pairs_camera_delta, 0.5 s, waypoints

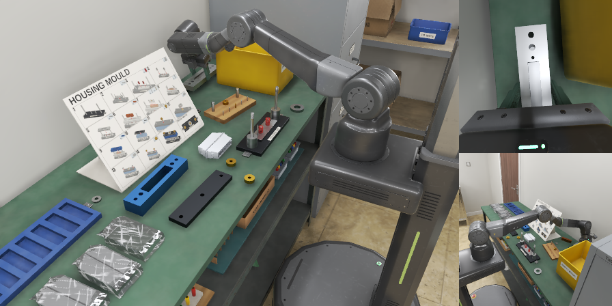R -121 -332 1707, 18 59 79, 89 25 -38, 58. Base. Camera 761, -2 -81 -59

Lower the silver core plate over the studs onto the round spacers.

position x=-51 y=-67 z=-137 rotation rx=+0.2 ry=+0.0 rz=+0.0 grip=-10
